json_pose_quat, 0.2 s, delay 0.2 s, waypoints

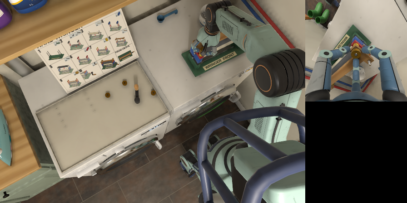R 462 -115 199, 1 0 -100, 99 17 1, 34, tips 0 -25 146, 21 12 146, -22 12 146. Base. Camera 125 349 1125, 25 -15 -96, -51 -86 0
{"arm": {"position": [0.462, -0.115, 0.199], "rotation": [0.002, 0.646, 0.763, 0.003], "gripper": 0.034, "thumb": [0.000, -0.025, 0.146], "index": [0.021, 0.012, 0.146], "middle": [-0.022, 0.012, 0.146]}, "base": [0.000, 0.000, 0.000]}

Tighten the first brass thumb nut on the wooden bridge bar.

{"arm": {"position": [0.463, -0.115, 0.199], "rotation": [0.001, 0.449, 0.894, 0.001], "thumb": [0.000, -0.025, 0.147], "index": [0.021, 0.013, 0.146], "middle": [-0.022, 0.012, 0.147]}}
